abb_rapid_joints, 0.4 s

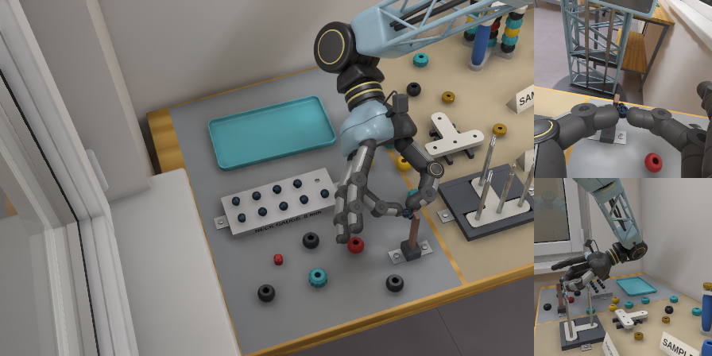R joints 12 67 47 90 -11 101 -60, 500 207 879, -92 -8 -38, -14 98 15, 7, tips 0 -17 158, 30 96 176, 0 14 160, -30 95 176. Torso joints 449. Base. Camera -47 462 1715, 62 -6 -78, -19 -98 -8
MoveAbsJ [12.2,67.0,47.1,90.3,-10.9,100.9,-60.0], vmax, fine, tool0;
g_MoveTo 7.5;
Set_thumb [0.0,-16.7,158.2];
Set_index [30.3,95.6,176.0];
Set_middle [0.0,14.1,159.9];
Set_ring [-30.3,95.4,175.8];
Set_torso [448.7];
Set_base [0.0,0.0,0.0];

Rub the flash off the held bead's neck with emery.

MoveAbsJ [11.7,69.1,45.9,90.0,-12.5,99.0,-60.9], vmax, fine, tool0;
g_MoveTo 0.0;
Set_thumb [0.0,-7.4,152.5];
Set_index [30.3,96.2,175.6];
Set_middle [0.0,-0.9,151.7];
Set_ring [-30.3,96.0,175.1];
Set_base [-0.2,0.0,0.0];
